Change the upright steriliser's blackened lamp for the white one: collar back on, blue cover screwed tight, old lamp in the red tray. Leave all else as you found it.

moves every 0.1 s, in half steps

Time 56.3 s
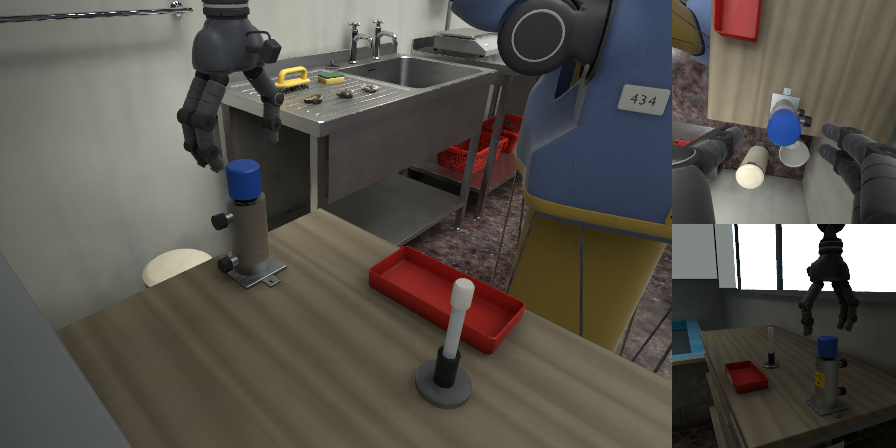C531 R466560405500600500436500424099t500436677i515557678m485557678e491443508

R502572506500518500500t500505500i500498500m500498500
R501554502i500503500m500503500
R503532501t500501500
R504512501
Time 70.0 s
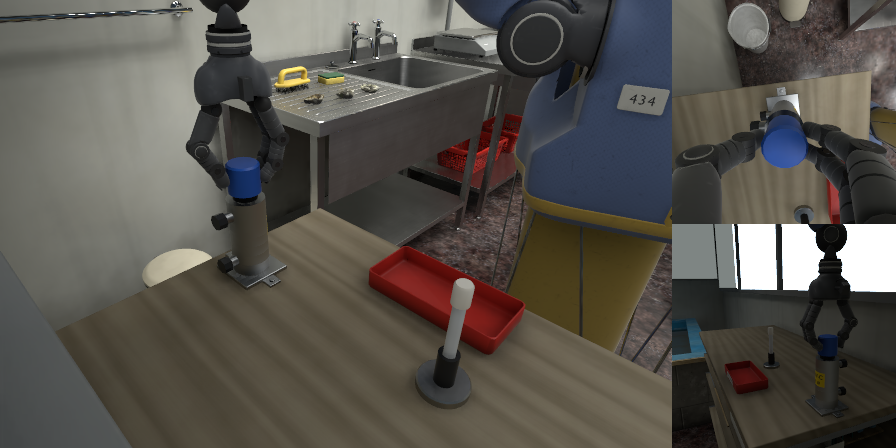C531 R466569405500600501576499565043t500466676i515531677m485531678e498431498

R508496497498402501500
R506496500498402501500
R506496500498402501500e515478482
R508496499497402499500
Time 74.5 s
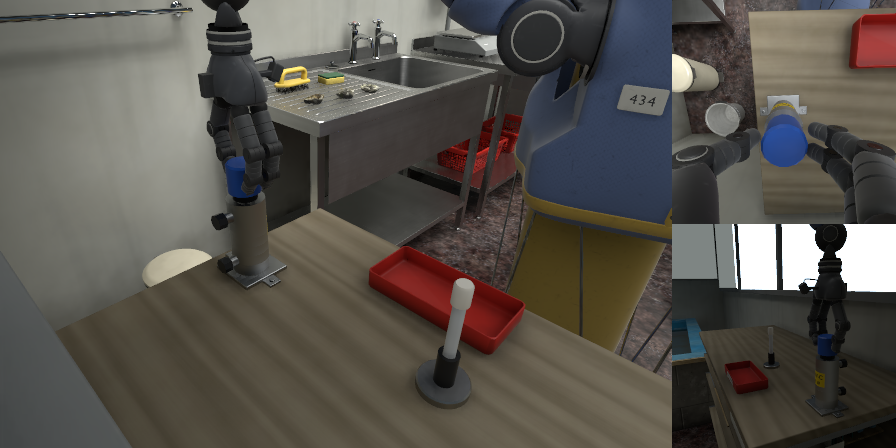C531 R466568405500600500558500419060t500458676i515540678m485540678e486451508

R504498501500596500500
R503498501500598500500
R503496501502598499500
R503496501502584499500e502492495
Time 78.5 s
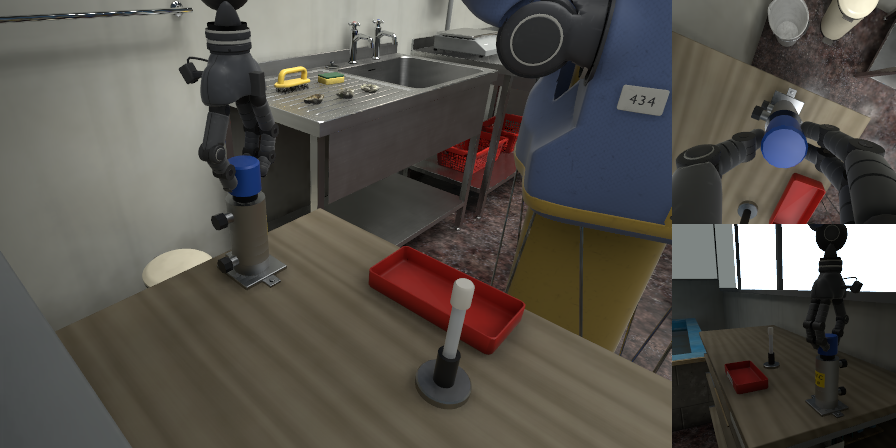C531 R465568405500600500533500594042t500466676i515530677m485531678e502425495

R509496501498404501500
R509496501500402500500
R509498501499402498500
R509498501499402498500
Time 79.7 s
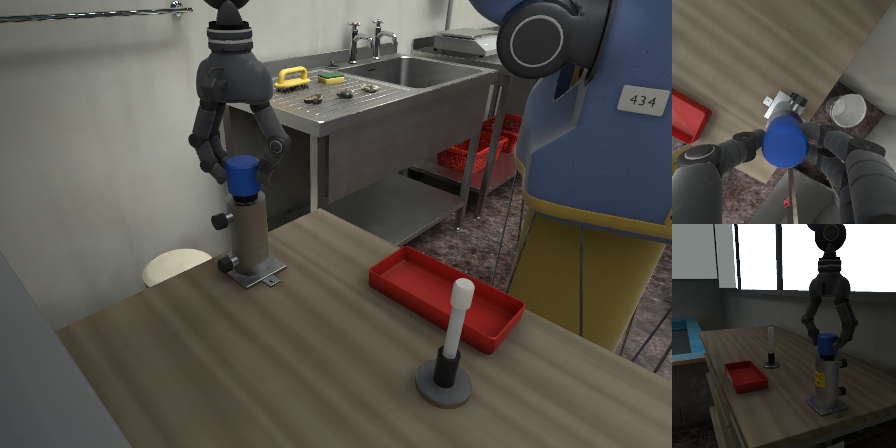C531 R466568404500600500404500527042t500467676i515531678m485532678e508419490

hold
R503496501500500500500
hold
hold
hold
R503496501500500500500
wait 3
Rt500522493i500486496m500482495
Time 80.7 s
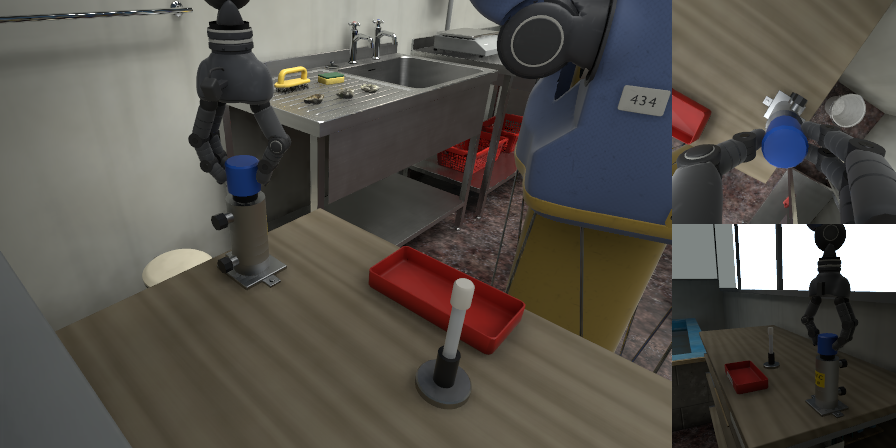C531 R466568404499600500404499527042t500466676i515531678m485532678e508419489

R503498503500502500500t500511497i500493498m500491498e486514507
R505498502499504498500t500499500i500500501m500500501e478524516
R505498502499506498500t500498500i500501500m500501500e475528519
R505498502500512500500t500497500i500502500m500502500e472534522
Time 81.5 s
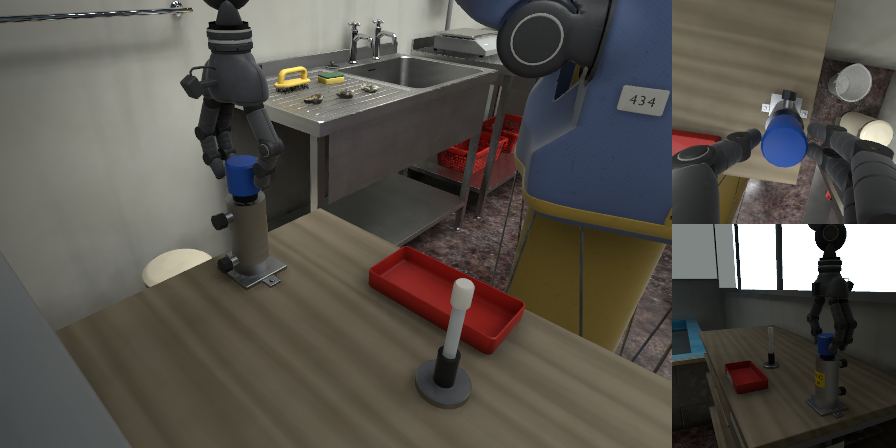C531 R466568405500600500427500568059t500459676i515541678m485540678e498431499

R504496501502596499500i500502500
R504496499502598499500
R502496499502598499500i500499500
R503498501500598500500
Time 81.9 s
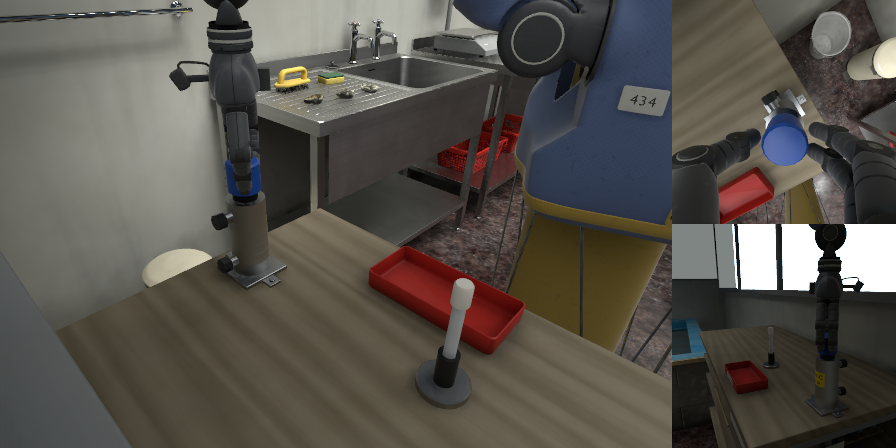C531 R466568405501600500483500599060t500458676i515542678m485541678e494437502

R503496501500598500500
R503496501502598499500
R503498501502598499500
R503498501500594500500
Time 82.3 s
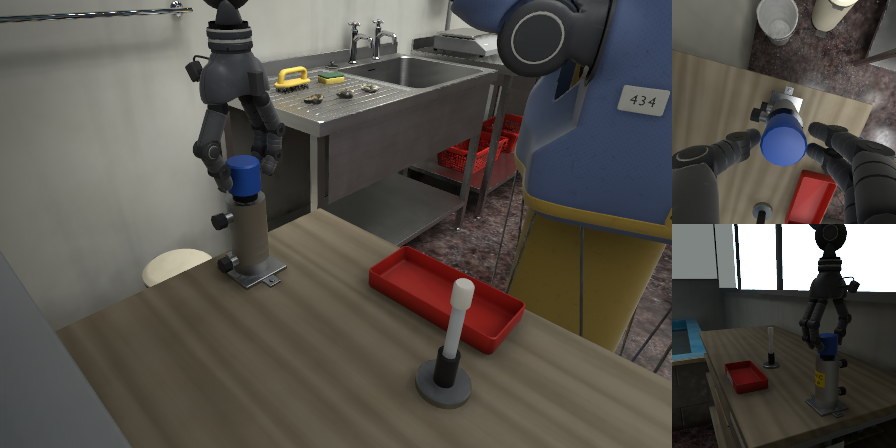C531 R466568405501600500561500579060t500458676i515541678m485541678e491443505

R504496501500590500500e494508502
R504496501502588499500
R504496501502592499500e491512499
R503498501500596500500
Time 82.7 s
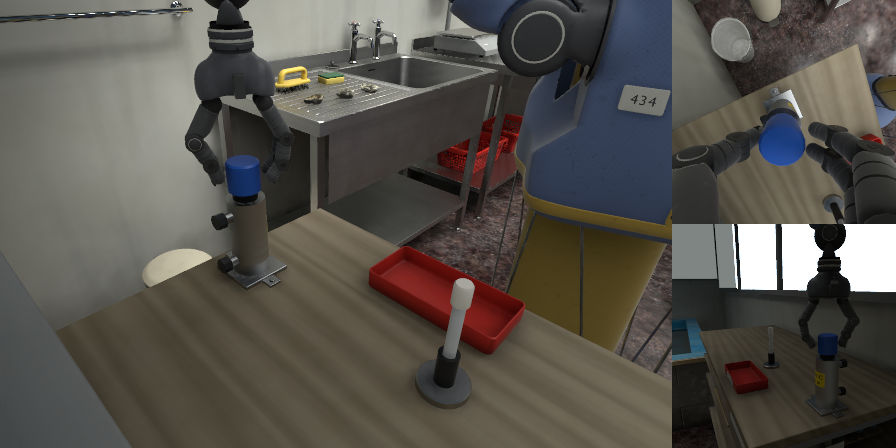C531 R466568405500600500597500522060t500458676i515541678m485541678e489445506

R501496502500598500500
R503496501502598499500
R503496501502598499500
R504498499500598500500
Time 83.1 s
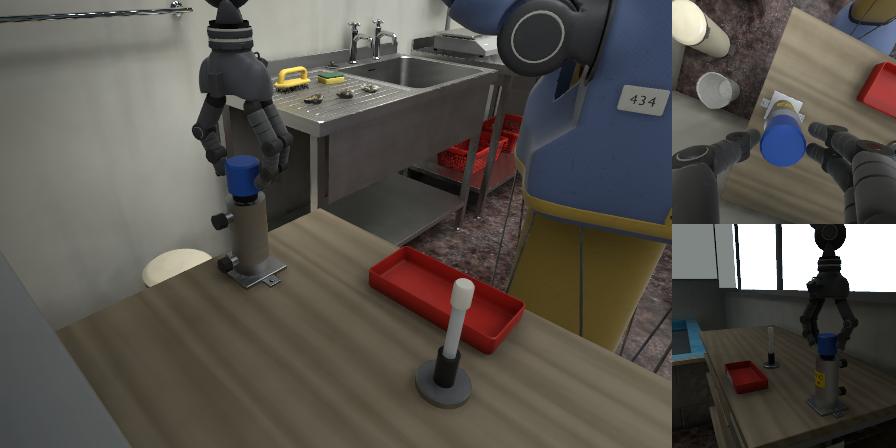C531 R466567405500600500591500459060t500458676i515541678m485541678e487450508

R503498501500598500500
R503498501502598499500
R504496501502598499500
R504496501500598500500e491520503
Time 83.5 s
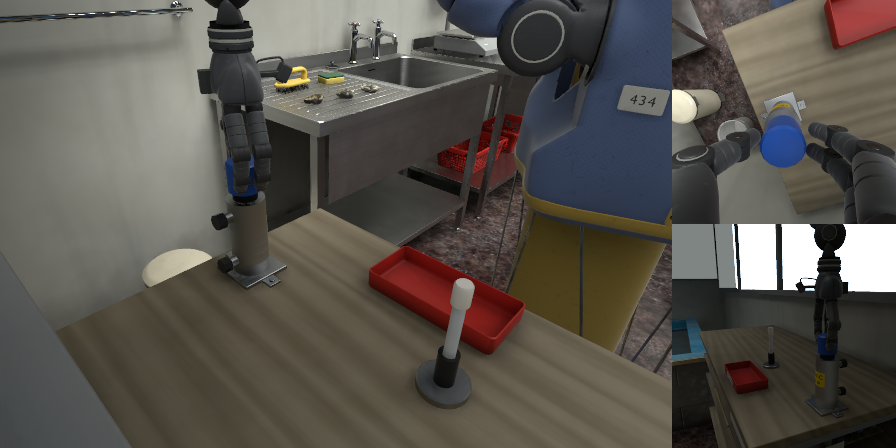C531 R466568405500600500532500405060t500458676i515541678m485541678e484455509

R503496501500596500500
R503498501500584500500e501498497
R504498501500564500500e518464490
R504496501500538500500e519460487
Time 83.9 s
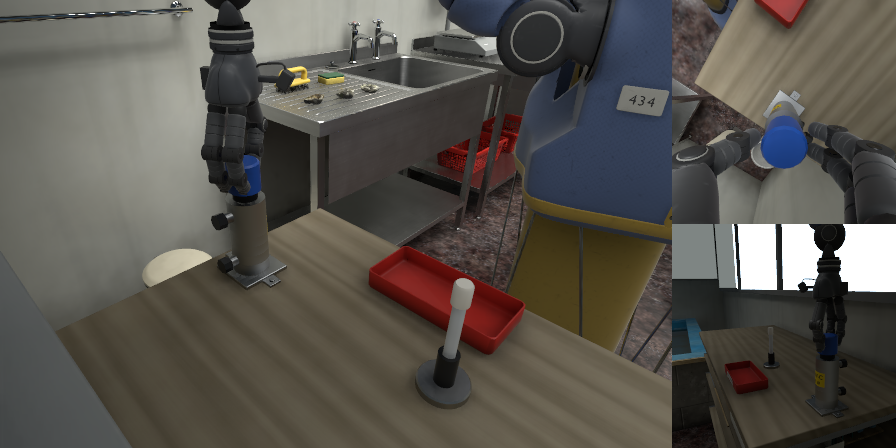C531 R466568405500600500476500403060t500458676i515541678m485541678e485453509

R504494501500514500500
hold
R501498502
hold
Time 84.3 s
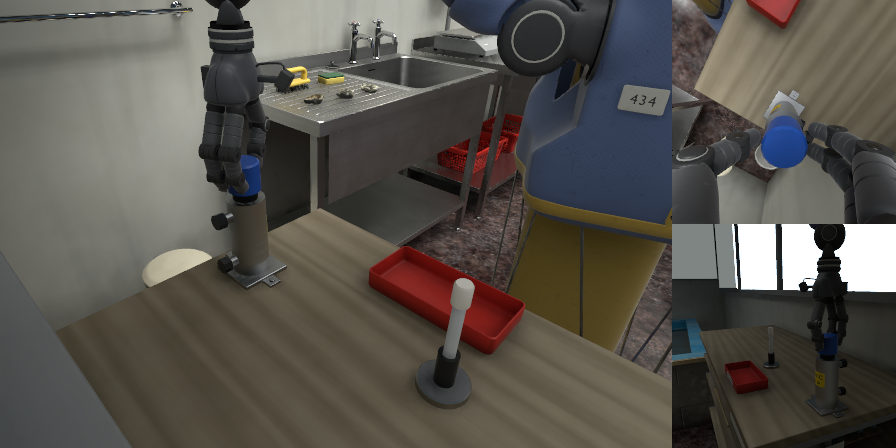C531 R466568405500600500473500404060t500458676i515541678m485541678e486450508

hold
R503496501t500506500i500494500m500494500
R501498502500498500500t500512500i500488500m500488500
R501498502500496500500t500504500i500497500m500497500
R501498502500496500500t500505499i500496499m500496499
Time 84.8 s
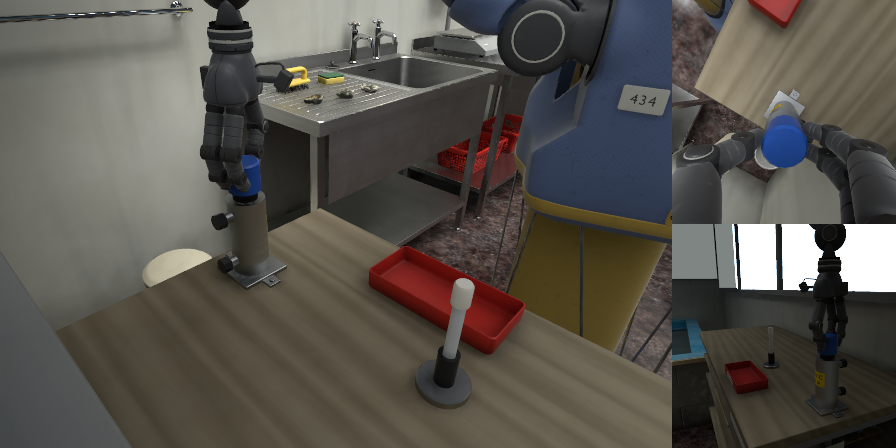C531 R466568405500600500475500403047t500464677i515533678m485534678e486450508

R503498501500494500500t500513496i500492497m500491497
R502498499500488500500t500522493i500484496m500484496
R502496499500468500500t500522493m500484496
R504494499498446501500t500523493i500484496m500483496
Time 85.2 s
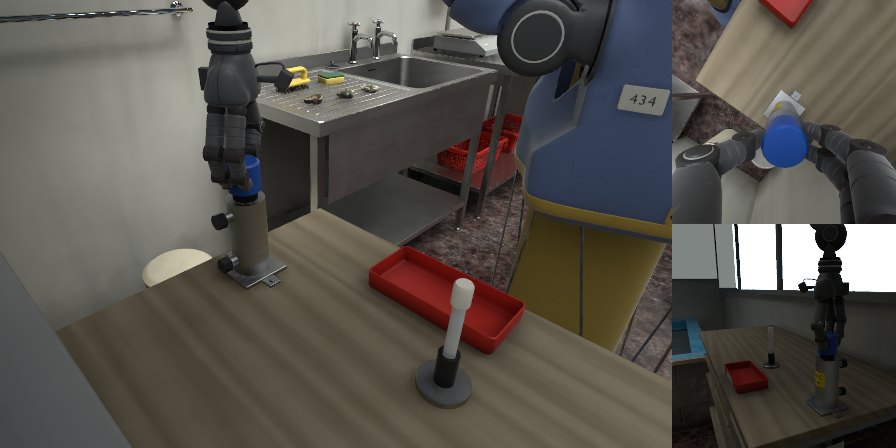C531 R466568405500600500487500401043t500466676i515532677m485532677e487449508

R504494499498424501500i500484496e509484497
R504494499498410501500
R504494499499404503500
R504494499498402501500
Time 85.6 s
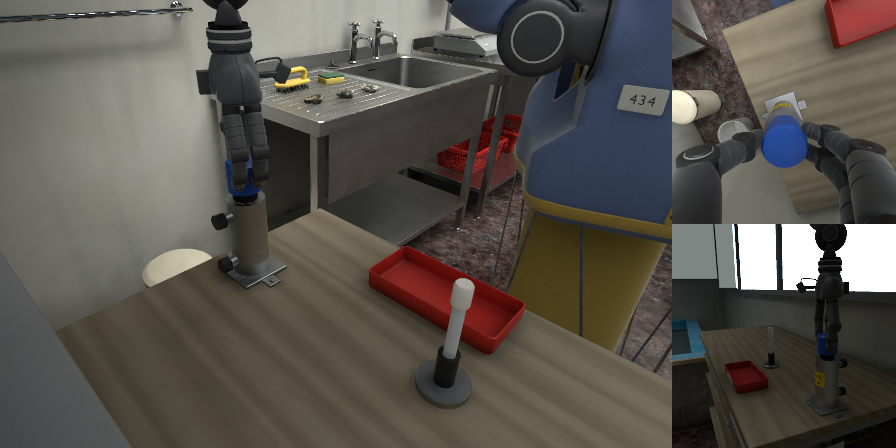C531 R466568405500600500548500412042t500466676i515531677m485531678e489445506

R504494501500402500500e513478489
R504494501498402501500
R506494500498402501500
R506494500498404501500e513476487
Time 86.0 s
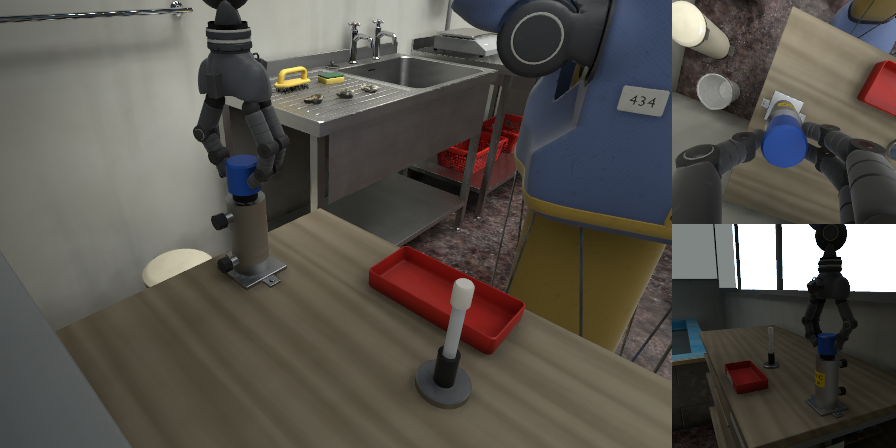C531 R466568405500600500591500458042t500466676i515531677m485531678e493440504

R506494500500404500500
R506494500500402500500
R506494500498402501500
R504494501498404501500
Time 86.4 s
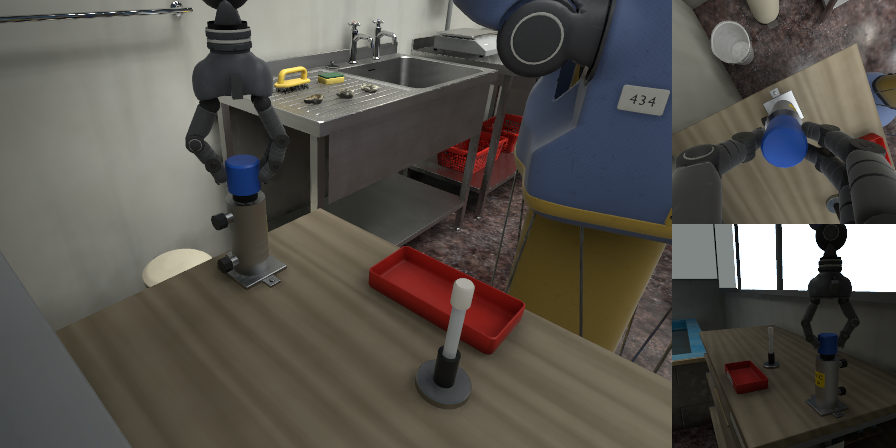C531 R466568405500600500593500538042t500466676i515531677m485531678e496433501

R504494501498402501500e516478484
R506494500500402500500
R506492500500404500500
R504494501498404501500
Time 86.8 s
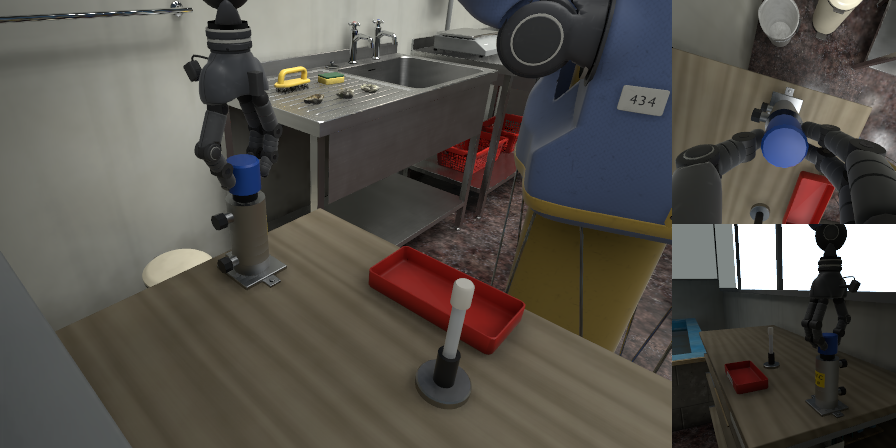C531 R466567405500600501544499590042t500466676i515531677m485531678e500428497

R505494502498404501500e516480484
R505492502498402501500
R504492501500402500500
R504492501500404500500
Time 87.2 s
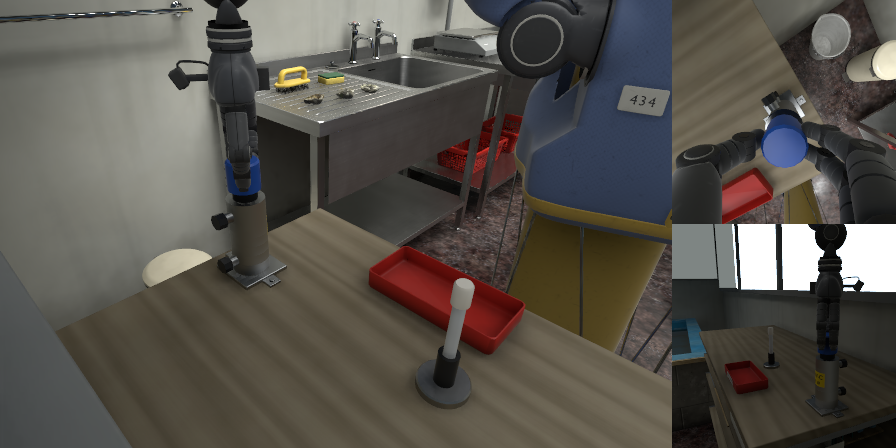C531 R466567405500600501473499596042t500466676i515531677m485531678e505422493

R504492501497404499500e518478479
R504492501497404499500
R504492501498404501500
R504492501498406501500
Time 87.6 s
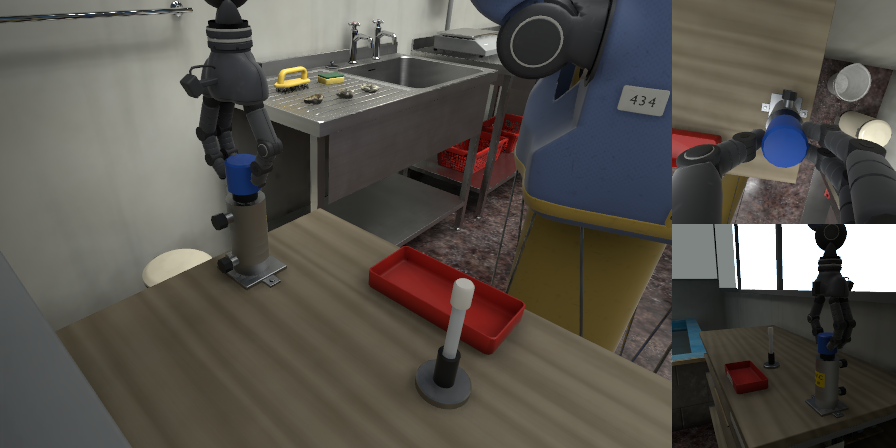C531 R466567404500600501416500554042t500466676i515531677m485532678e509417487

R504492501498422501500e490510508
R503494501500442500500e468534530
R501498502499468498500
hold
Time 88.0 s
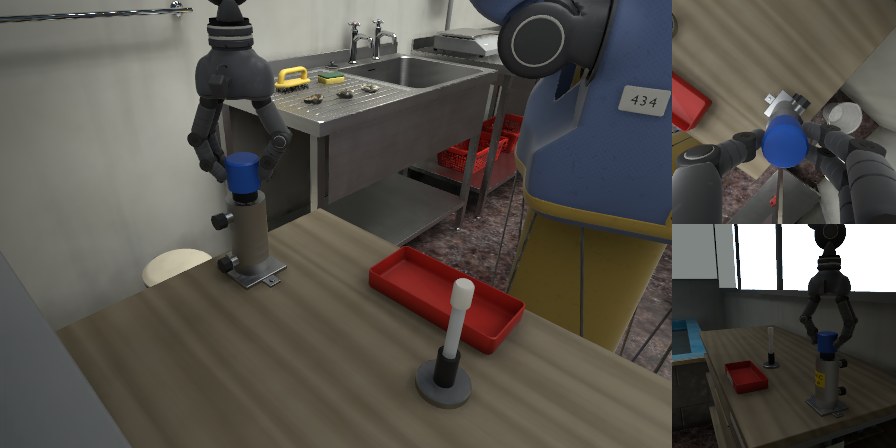C531 R466566405500600500401500512042t500466676i515531677m485532678e507419491

hold
hold
R504486501e489510512
R503474501500502500500e489516523
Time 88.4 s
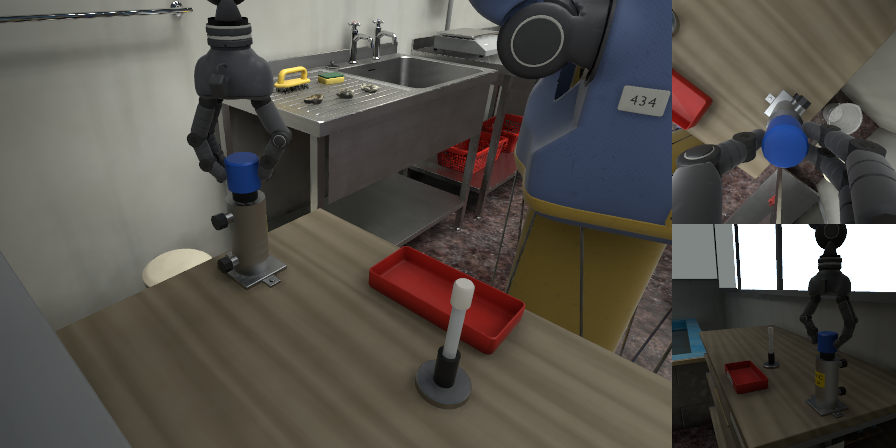C531 R466566404500600500401500512042t500466676i515531678m485532678e507420491

R501460504500514500500e486522534
R501448497500532500500e478532541
R500436481500554500500e474530524
R499442460502572499500e467532497
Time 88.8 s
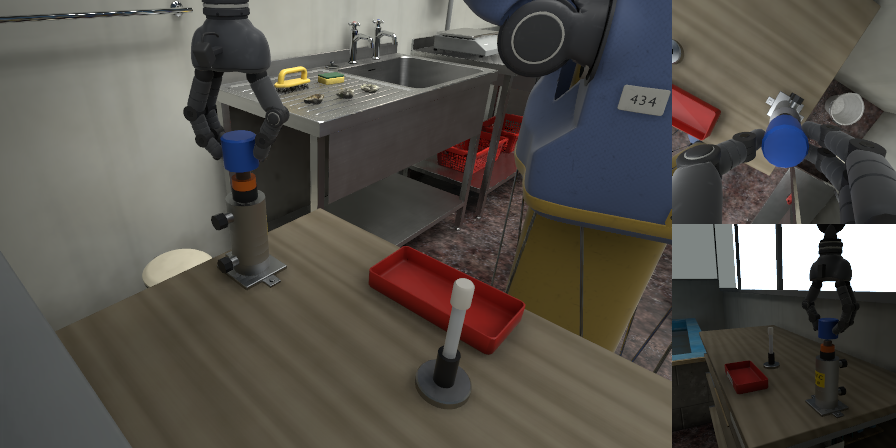C531 R466555403500600499406501535042t500466676i515531678m485532678e504425499

R497488436502578499500e448540459
R495542417502574499500e424560433
R490572417502564499500e423566423
R490580423500554500500
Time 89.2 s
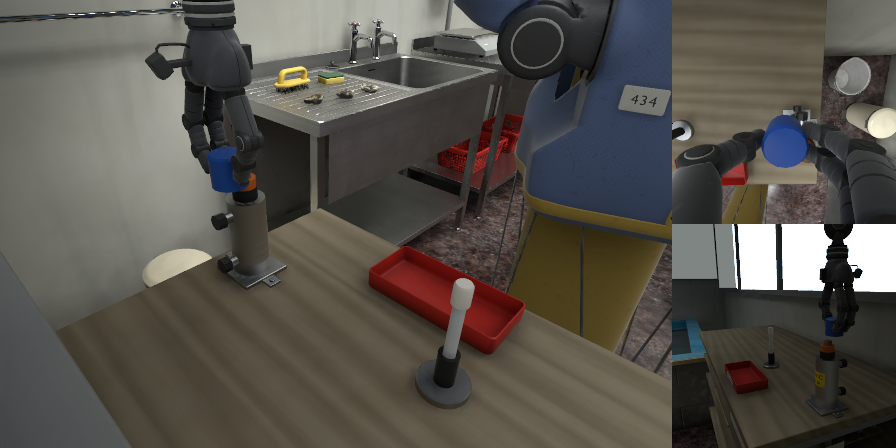C531 R464561387501600501438500578042t500466676i515531678m485532678e491435487

R496582432498552501500
R499588437499554503500
R498596446499554503500
R497602454498554501500
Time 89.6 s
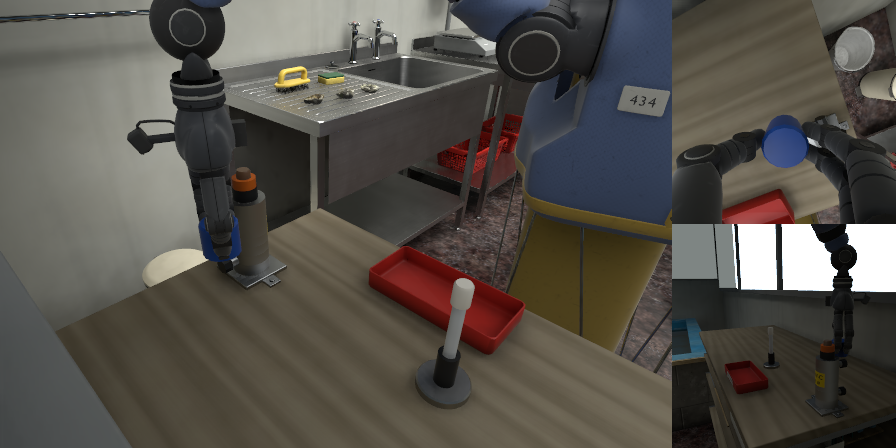C531 R462581373500600501473499596042t500466676i515531678m485532678e481445470

R498606471498554501500
R500602481496550501500
R502580493496538501500
R504552499498526501500
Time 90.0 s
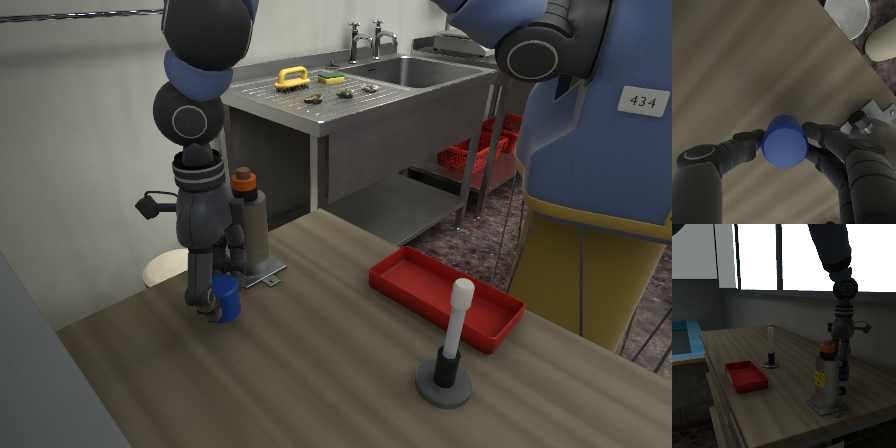C531 R461602368501600501509499600042t500466676i515531678m485532678e474458461

R504526501498514501500
hold
hold
hold
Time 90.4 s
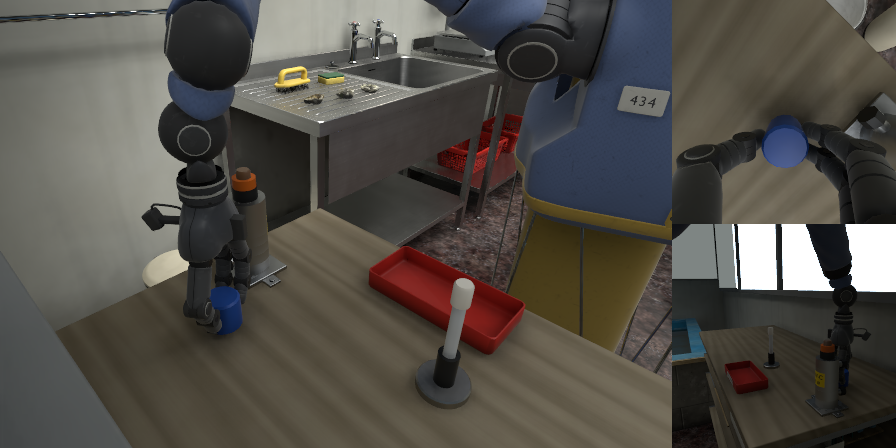C531 R462606368500600500515500599042t500466676i515531678m485532678e473460461

R503498501
hold
hold
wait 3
R501496502
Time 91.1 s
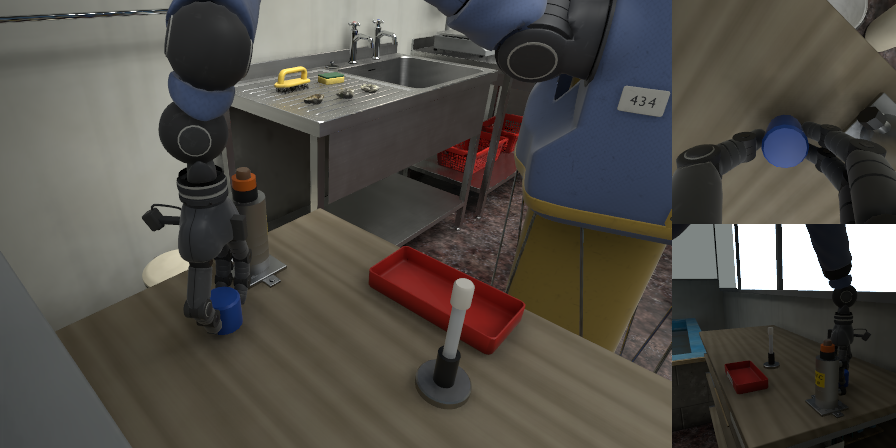C531 R462606368500600500515500599042t500466676i515531678m485532678e473460461

hold
hold
hold
R503504501t500513497i500491498m500490498
R503510501t500501500i500499500m500499500
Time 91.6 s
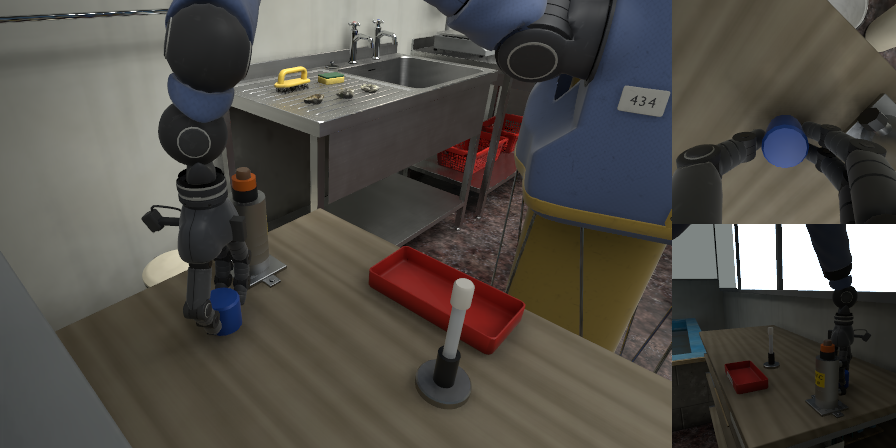C531 R461607368500600500515500599043t500466676i515532678m485532678e472460461

Rt500499500i500501500m500501500
R503496501500502500500t500498500i500502500m500502500
R503472501500508500500t500497500i500504500m500504500
R503446501500514500500t500493500i500507500m500508500e504492518
